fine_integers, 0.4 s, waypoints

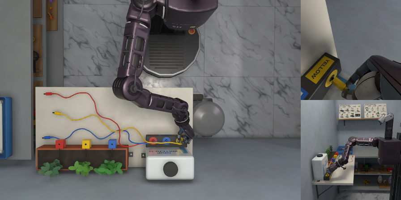R 616 11 80, 80 -36 -48, 33 93 -14, 0, tips 12 30 104, 13 47 105, 5 37 62, -8 34 55, -18 33 50. Base. Camera 399 -160 1207, 2 2 -100, 0 100 2
61555,1070,8008,2727,20695,-3538,0,1186,2993,10446,1349,4655,10547,494,3674,6229,-833,3375,5519,-1820,3313,4973,0,0,0

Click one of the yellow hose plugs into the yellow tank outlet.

61546,696,6282,2707,20764,-3559,29,1331,3894,10176,1541,3548,10187,506,3675,5792,-833,3376,5184,-1765,3315,4634,-2,2,-1
